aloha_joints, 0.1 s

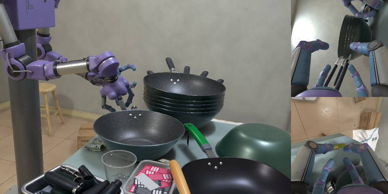R joints 8 -7 94 60 -115 9, 553 -79 75, 12 49 -86, 82 44 36, 47, tips 0 -37 179, 30 0 179, 0 29 179, -37 0 179. L joints -20 6 93 149 -52 -66, 534 150 174, 81 -55 23, -31 -72 -62, 92, tips 0 56 179, 55 0 179, 0 -56 179, -55 0 179. Camera 869 -1341 521, -15 95 -29, 98 17 5
[-0.343, 0.099, 1.629, 2.597, -0.907, -1.157, 0.47, 0.000, 0.056, 0.179, 0.055, 0.000, 0.179, 0.000, -0.056, 0.179, -0.055, 0.000, 0.179, 0.144, -0.125, 1.635, 1.055, -2.006, 0.163, 0.24, 0.000, -0.037, 0.179, 0.030, 0.000, 0.179, 0.000, 0.029, 0.179, -0.037, 0.000, 0.179]

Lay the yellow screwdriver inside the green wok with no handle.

[-0.390, 0.103, 1.693, 2.631, -0.785, -1.239, 0.47, 0.000, 0.056, 0.179, 0.056, 0.000, 0.179, 0.000, -0.056, 0.179, -0.056, 0.000, 0.179, 0.152, -0.136, 1.611, 1.035, -1.991, 0.157, 0.24, 0.000, -0.037, 0.179, 0.030, 0.000, 0.179, 0.000, 0.030, 0.179, -0.037, 0.000, 0.179]
